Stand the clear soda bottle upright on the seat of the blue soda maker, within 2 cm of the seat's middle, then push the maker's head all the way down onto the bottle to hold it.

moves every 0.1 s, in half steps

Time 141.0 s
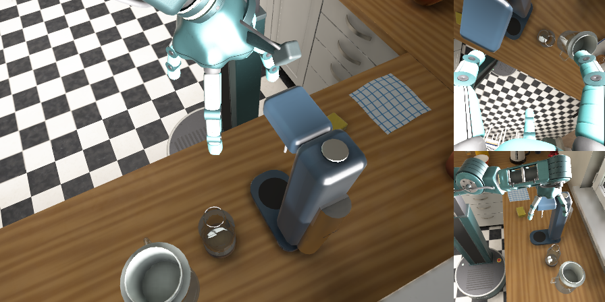C561 R496589328500600500411500455148t500416653i573542653m427542653e469545384

hold
R504504487495502498500t500505500i496498500m504498500
R510510463485504497500e502540490
R509528448479506495500t500504500i496498500m504498500e501576481
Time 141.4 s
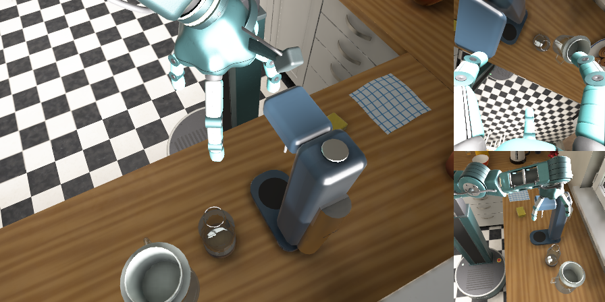C561 R497591323501600493410498457142t500421653i569540653m431540653e469549382

R499550442478510493500t500500501i499499500m501499500
R491564448480512492500t500508502i488493503m512493503
R488562464478510493500t500501500i499499500m501499500
R488558477479508495500t500504500i494496501m506496501
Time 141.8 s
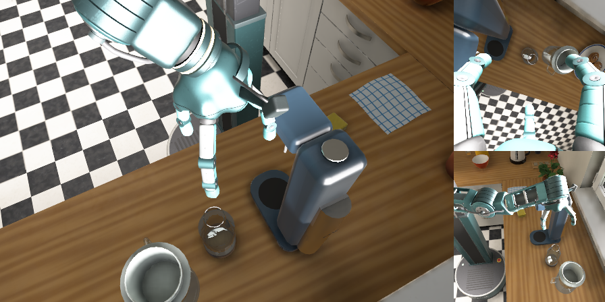C561 R496604313505597478407497464131t500424654i563536654m437536654e467572379

R488560486478510496500t500497498i505503498m495503498
R487566496475510495500
R486576507471510492500t500498499
R486582516469512492500
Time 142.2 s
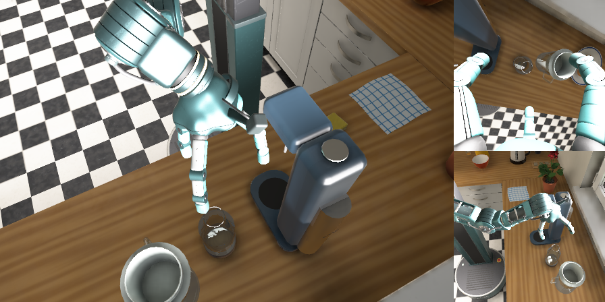C561 R494616312507592462405495470137t500423652i567538653m433538653e465599382

R485586524467514493500
R484584531465512493500
R485582535465512493500
R486584539467512493500
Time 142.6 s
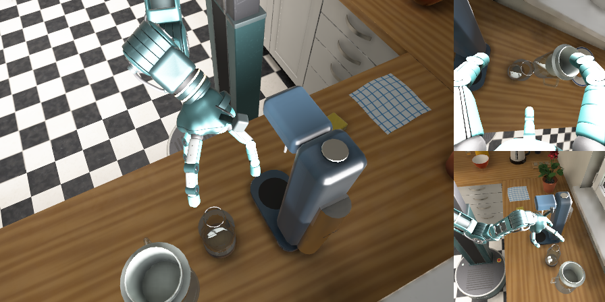C561 R490636318507578438402494482138t500423652i567539652m433539653e462629398

R485584540467512493500
R486584541465512493500
R488586542465512493500
R493586542466512495500
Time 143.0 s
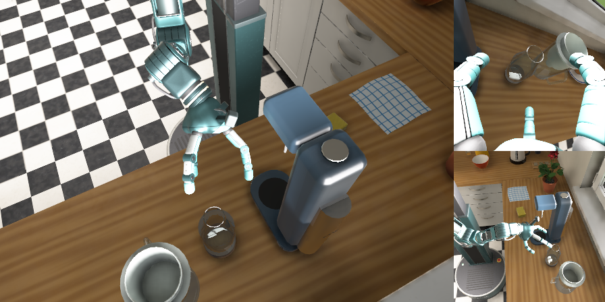C561 R487653326504560420400496492138t500423652i567539652m433539653e459649424

R494588539466514495500
R499590537468514494500
R504590529469512493500
R507576521473510496500
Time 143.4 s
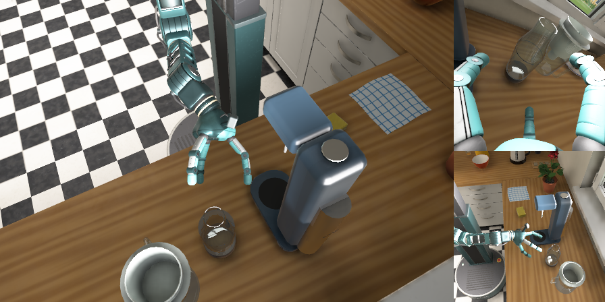C561 R487671333498540409400499502138t500423652i567539652m433539652e457658448

R507556514481510499500
R505528506490506498500
R501510502
hold
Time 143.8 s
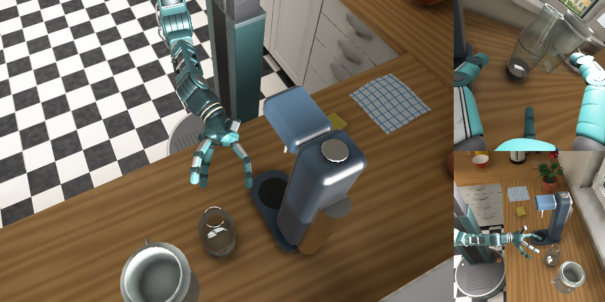C561 R488676334495534406400500505138t500423652i567539652m433539652e456658453

hold
R500506478t500505500i497498500m503498500
R497514452t500506500i496498500m504498500
R496524428i496498500m504498500
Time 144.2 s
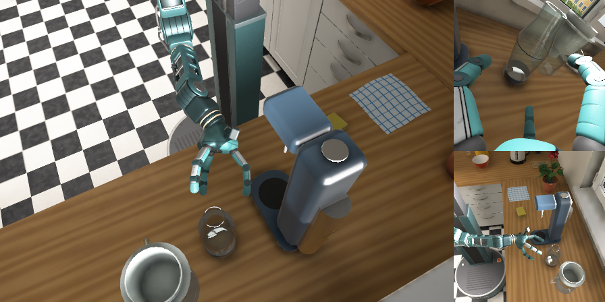C561 R488678328495534406400500505130t500428652i564537653m436537653e457658449

R494530415i496498500m504498500
R494528415t500501500i496498500m504498500
R495526426t500502500i496498500m504498500
R496520441t500503500
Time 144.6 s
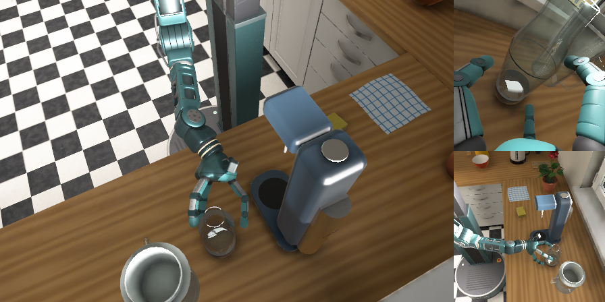C561 R486684311495534406400500505121t500430652i559534653m441534653e460653432

R497516456t500500501i498499500m502499500
R499508476t500506501i490494501m510494501
Rt500500501i499499500m501499500
Rt500500499i502501500m498501500
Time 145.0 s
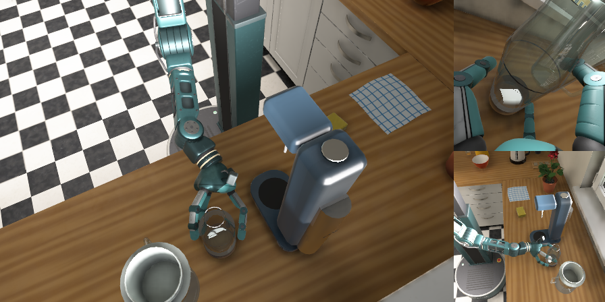C561 R486686306495534406400500505113t500433653i555532653m445532653e460650424

Rt500500499i499499499m501499499
Rt500504499
Rt500506500m504498500
R500502500t500506500i495497500m505497500
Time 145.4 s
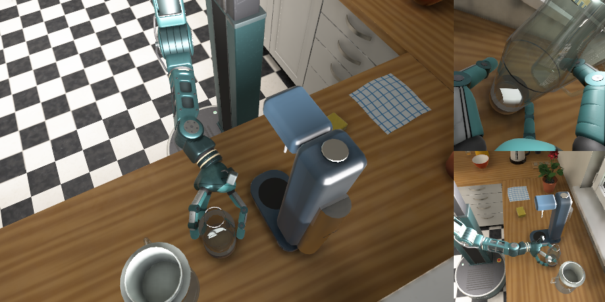C561 R486686306495534406400500505107t500437652i553531652m447530652e460650425

Ri495497500m505497500
Ri495497500
Rt500500501i495497500m505497500
Rt500502500
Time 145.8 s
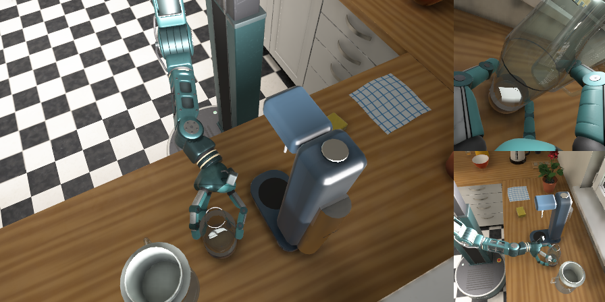C561 R486686306495535406400500505098t500438653i548528652m452528652e460650425

Rt500510500i489494500m511493500
Rt500517499i482489498m517490498
Rt500518499i481489497m518489497
Rt500523498i481488496m520487496
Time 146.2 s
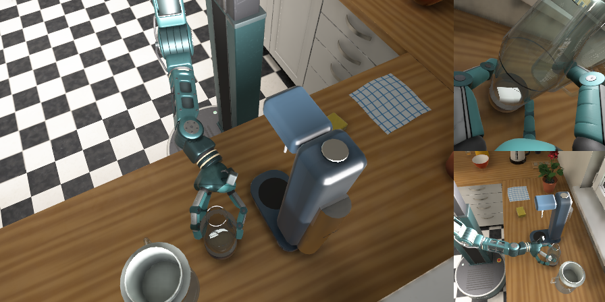C561 R486686306495535406400500505091t500439653i543525652m456525652e460650424

R500496500t500522498i483489497m519488497
R500484500i484489497m518488497
R500468500i485489497m516488497
R500456500i486489497m513489497
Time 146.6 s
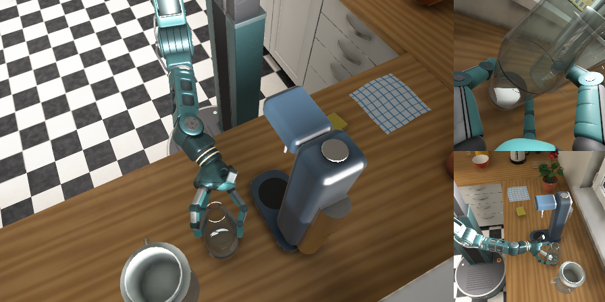C561 R486682306495535406400500505088t500438652i541524652m459523652e460650425

R500456500i486488497m512489497
R500472500i487488497m511489497
Ri487487497m511488497
Ri487486497m511487497
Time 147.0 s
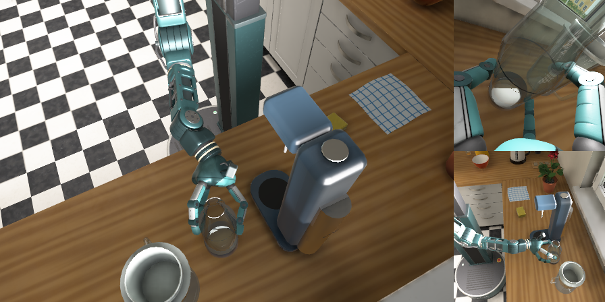C561 R486677306495535406400500505088t500438652i541524652m459523652e460650426

R500500500498500501500i488486497m510487497
Ri488485497m510486497
Ri489485497m510486497
R501498506i489484497m509486497
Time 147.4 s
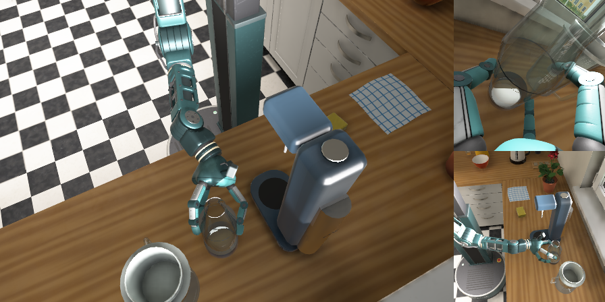C561 R486677306495534406400500505088t500438652i541524652m459523652e460650426

R509492522502496499500i489484497m509486497
R522490543504492500500i490484497m509485497
R536498560505490502500i490484497m508485497
R546512571505490502500i491484497m508485497
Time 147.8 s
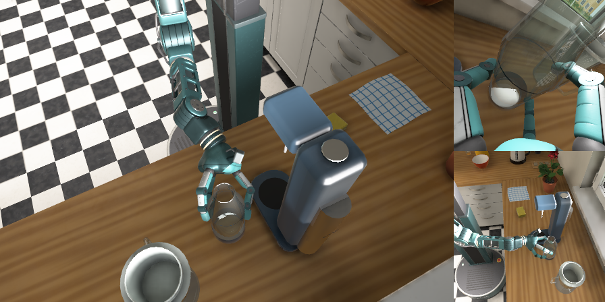C561 R492677316500537407400499500088t500438652i541524652m459523652e460653433

R546514562504492500500i491483497m507485497
R539510545503494501500i491484497m507485497
R522504525i491484497m507485497
Ri491484497m507485497
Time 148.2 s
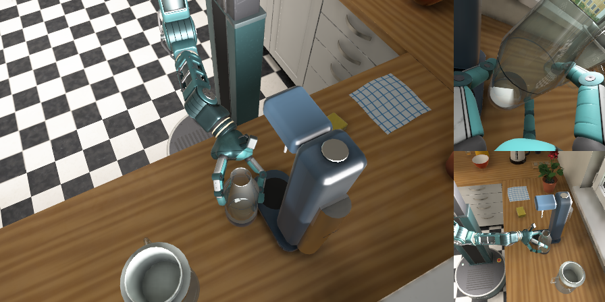C561 R499679324503539408400499496088t500438652i541524652m459524652e461656440

R500500500i491484497m507485497
Ri491484497m507485497
R503500501i491484498m507485498
R516500510502498499500i491484498m507485498
R530500518502496499500i491484498m507485498
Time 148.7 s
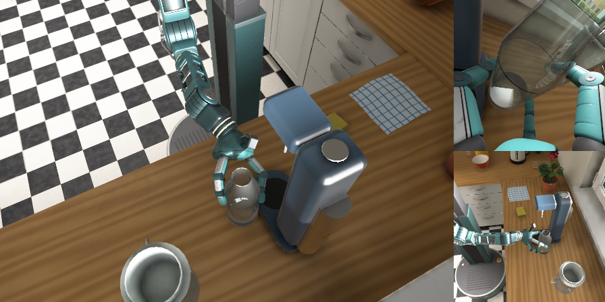C561 R500679325504539408400499496088t500438652i541524652m459524652e461656440

R543500527502496499500i491484497m507485498
R553500533501494502500i491484497m507485498
R557500536501494502500i491484497m507485498
R556500534502494499500i491484498m507485498
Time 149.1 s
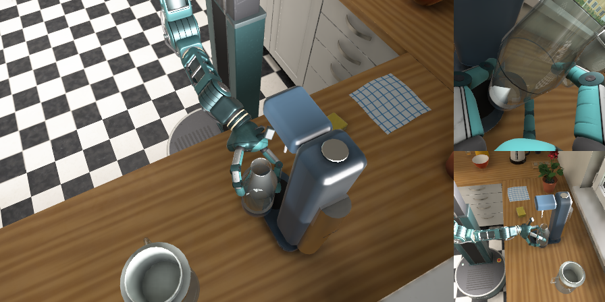C561 R510679331507540409400498492088t500438652i541524652m459524652e463656443

R552502531502494499500i491484498m507485498
R543500527502494499500i491484498m507485498
R533500521i491484497m507485498
R523500513502496499500i491484497m507485498
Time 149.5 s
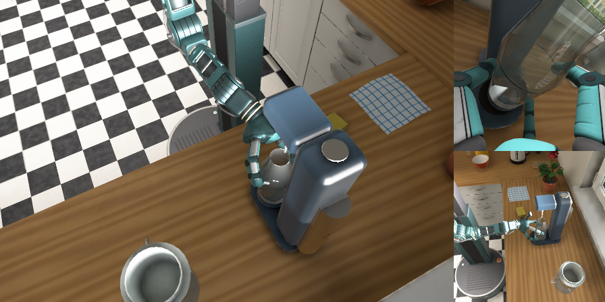C561 R520679337510541409401499489088t500438652i541524652m459524652e464656445

R513508507i491484497m507485498
R504512503500500500500i491484498m507485498
R498510501i491484498m507485498
R498504501i491484498m507485498
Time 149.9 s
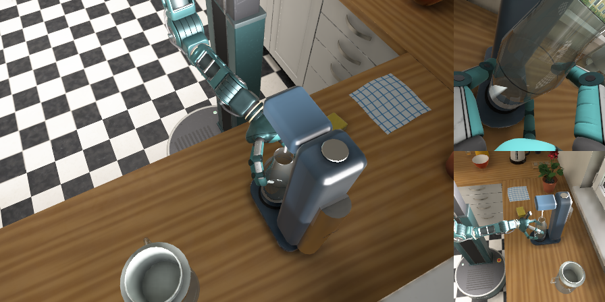C561 R521681338511541409401499488088t500438652i541524652m459524652e464656445

Ri491484498m507485498
Ri491484498m507485498
R500504500501500502500t500517499i493488498m507492499
Rt500506500i498496500m502496500
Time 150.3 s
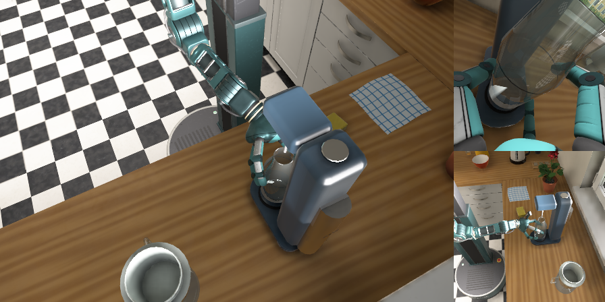C561 R521681338510541409401499488088t500438652i541524652m459523652e465656445

R500502500t500499500i501500500m499500500
Rt500499500i501501500m498501500
R500500500t500499500i501501500m498501500
Rt500499500i502501500m497502500
Rt500496500i506503500m493504500
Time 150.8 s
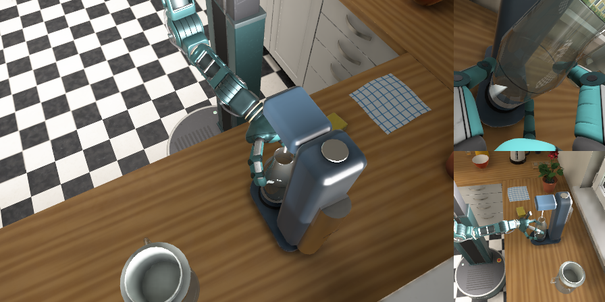C561 R521681338510542410401498488094t500435652i544526652m457525652e465656445

Rt500491500i516509500m486508500
Rt500488500i518510500m483510500
Rt500493500i512507500
Rt500499500
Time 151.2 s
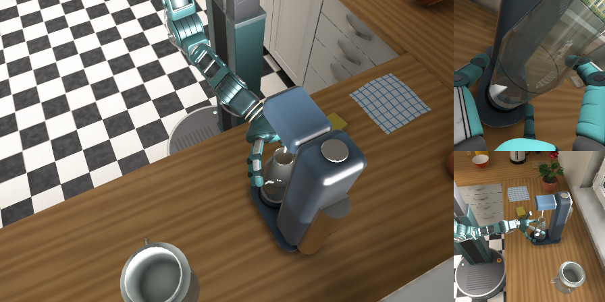C561 R521681338510542410401498488128t500423652i561535653m440535652e465656445

R503500501t500504500
R502498504t500505500
R500492518
R496484536
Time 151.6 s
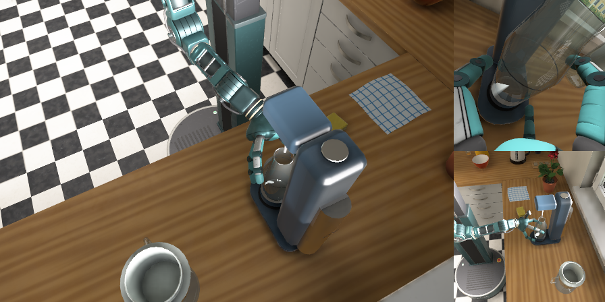C561 R522680340510542410401498488126t500429652i562536653m439535652e464657446

R494476553
R493468560502500499500t500502501i498499500m503498501
R496446556506504499500t500508501i493496500m508495501
R496424549509508500500t500511500i490494500m511494500
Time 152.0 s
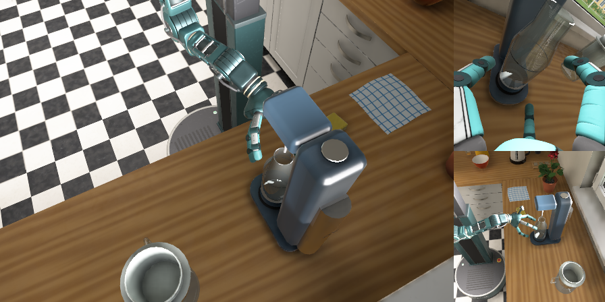C561 R520671352509544411401499489115t500434653i558533653m444532653e460658454

R500404538511510499500t500509500i490494500m510494500
R502396530511510499500t500506500i490494500m510494500
R505388522509512500500t500504500i490494500m510494500
R505388518509512500500t500505500i490494500m510494500
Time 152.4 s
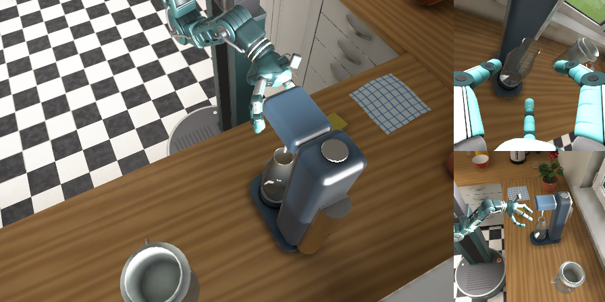C561 R521649358503550413400500497090t500442653i545526653m456525653e464657450

R506386515508510498500t500507500i490494500m510494500
R507386510508510498500t500509500i490494500m510494500
R509386504509512500500t500509500i496497500m505497500
R512388496509512500500t500512500i496497500m504498500
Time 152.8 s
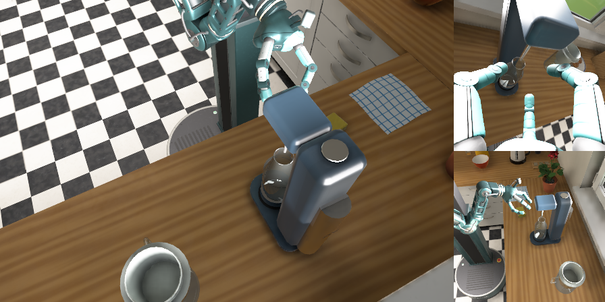C561 R522625360497555417400501505068t500453653i536521653m466520653e479651437

R514390484511510499500t500501500
R516392471512510501500t500504499i491495498m508495498
R515398456512510501500t500503500i498499500m501500500
R515406442513512500500t500505500
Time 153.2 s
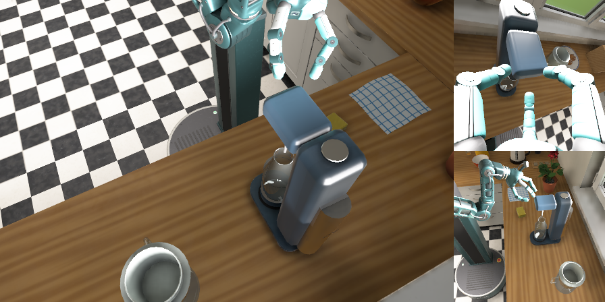C561 R525603353491562422401501512057t500459652i531518652m470517652e497633418

R515420425513512500500t500502500m498501500
R515440416512510498500t500503500m499501500
R513468426512510498500
R511492443510510497500
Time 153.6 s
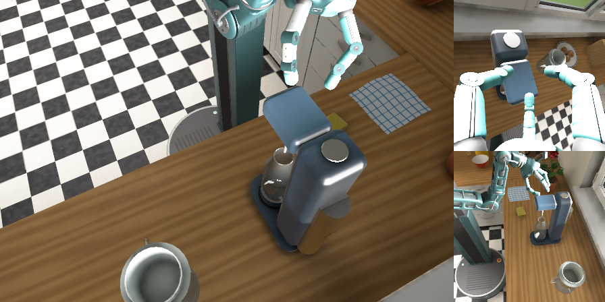C561 R528593338485570430402499521057t500462652i532518653m468518652e502613404

R508504469505506497500
hold
hold
hold
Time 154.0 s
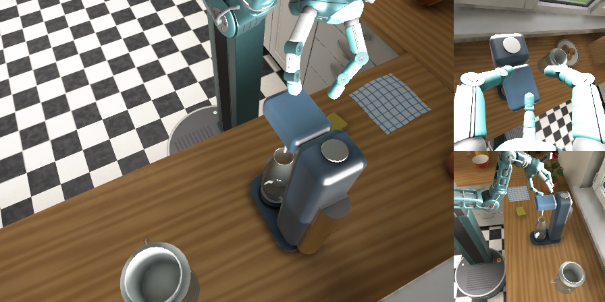C561 R529593335484571431403500523057t500463652i532518653m468518652e502611403

R500516500
R499534498
R500548500
R500554500
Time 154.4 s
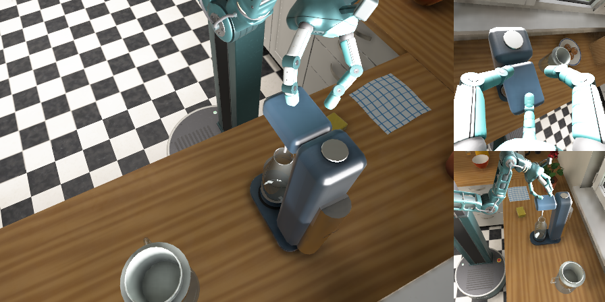C561 R529601335484571431403500523057t500463652i532518653m469518652e500616405

R498562501
R500576500
R503588496m491505503
R502588495m489506503
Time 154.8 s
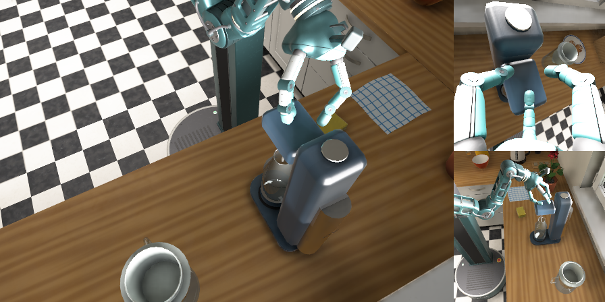C561 R528614335484571431403500523052t500463652i532518653m475514650e496625409

R503584496m488507503
R501580497m487508503
R501568497m486508504
R501554497m485509504
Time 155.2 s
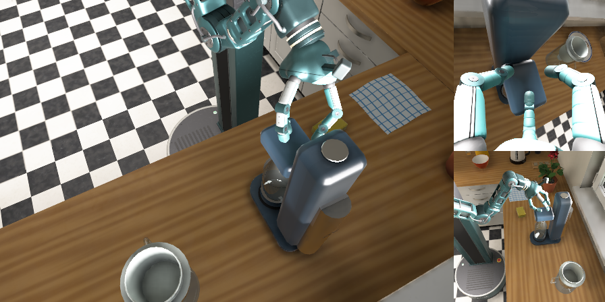C561 R528627335484570431403501523053t500463652i532518653m473515651e492633415

R501542497m484509504
R499536498m483510503
R500524500m483510503
R498516501m483510502
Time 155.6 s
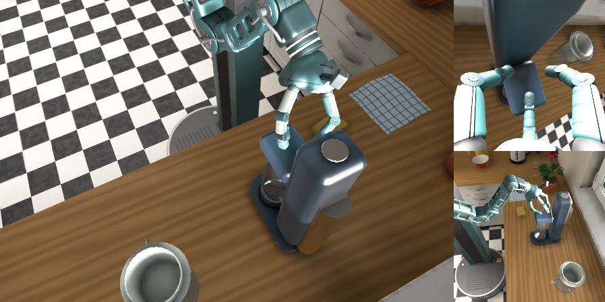C561 R529631335484570431403501523055t500463652i532518653m471517652e491635417

Rm483510502
Rm482510502
R498508501
R499488503m481511502
R495466507t500498500i502501500m479512502
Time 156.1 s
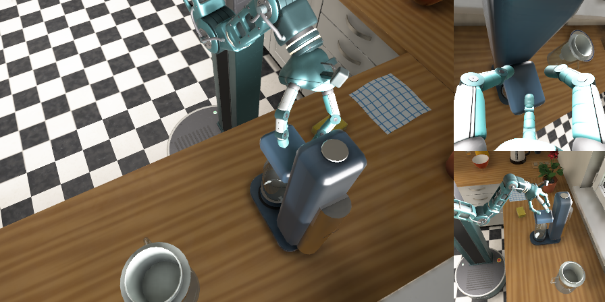C561 R529629335484571431403500523063t500463652i532518653m461522654e491635416

R485450528498500501500t500492500i507504500m478513499
R474444550494500501500t500487500i512507500
R463458571490500503500t500484500i514508500m497502498
R454474585488500504500t500483500i515509500m499500500
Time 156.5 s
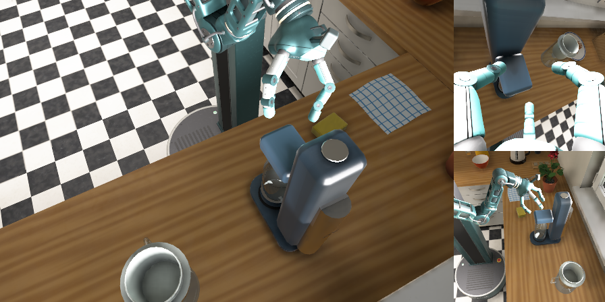C561 R522619346484567427402500522095t500447653i545526653m446531652e492636418

R452484589488500504500t500483500i516509500m496502500
R454488585490502503500t500485500i515508500m492505500
R462490570493502504500
R472494551495502503500
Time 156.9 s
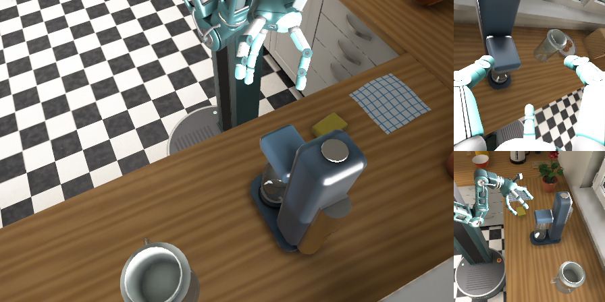C561 R514617362483561423402501522124t500430653i561535653m439535652e490642427

R485496528496500502500
hold
hold
hold
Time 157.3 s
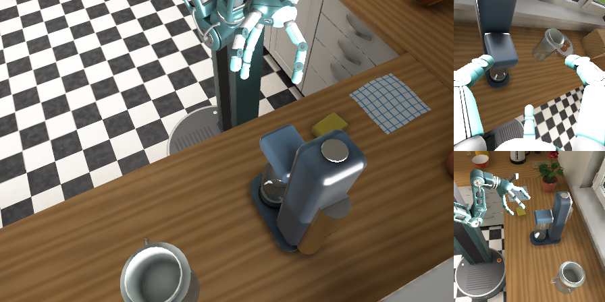C561 R512616365483560422402500522125t500429653i562536653m438536652e489644429

hold
hold
hold
hold
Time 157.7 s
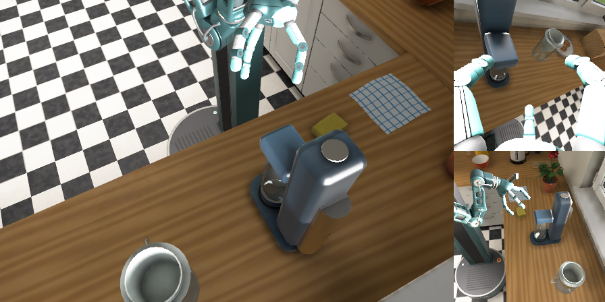C561 R513616365482560422402500522125t500429653i562536653m438536652e489644429

hold
hold
hold
hold
